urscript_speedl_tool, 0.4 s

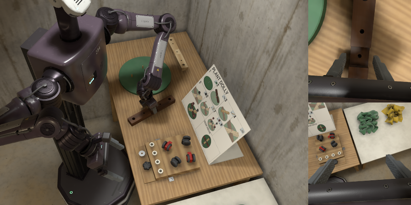R -86 949 485, 65 76 0, 4 -3 -100, 110. L 30 1353 1025, 21 96 16, 58 1 -81, 56. Base. Camera 1393, 3 79 62, 100 -3 0

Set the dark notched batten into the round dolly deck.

speedl(in_tool([0.000, 0.000, 0.000, 0.00, 0.00, 0.00]), a=5) # right
rq_move(0) # right
speedl(in_tool([-0.009, 0.000, 0.050, 0.00, 0.00, 0.00]), a=5) # left
rq_move(124) # left
set_base([0.000, 0.000, 0.000])
